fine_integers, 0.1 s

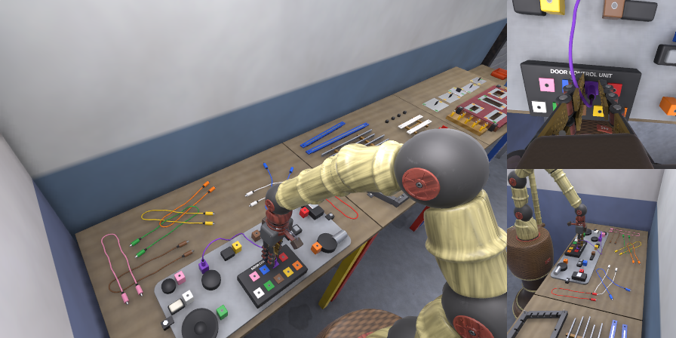R 427 125 892, -6 0 -100, 35 -94 -2, 23. Base. Camera 31 411 1755, 64 -31 -70, -38 -92 6
42717,12463,89210,-30837,-5600,868,2262,0,0,0

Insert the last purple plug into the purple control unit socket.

41730,12064,89248,-30839,-5603,873,2264,18,4,0
